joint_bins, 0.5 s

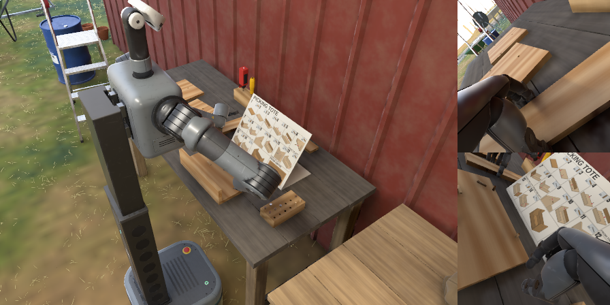R joints 37 63 -96 110 -16 -27 83, 404 -119 875, 2 2 -100, 77 64 3, 7, tips 17 30 124, 25 63 125, 6 44 75, -13 40 67. L joints 17 29 -42 64 3 -80 124, 513 376 797, 1 0 -100, -5 -100 0, 68, tips 16 -6 124, 27 -90 125, 6 -90 125, -16 -90 121. Torso joints 839. Base. Camera -261 -1066 2048, 38 65 -66, 85 -52 -1

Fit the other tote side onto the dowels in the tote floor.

128 128 128 128 128 128 128 20 128 128 128 128 128 128 128 128 128 128 128 128 123 134 134 148 128 116 124 141 128 127 127 128 130 127 128 130 127 128 128 128 128 128 128 128
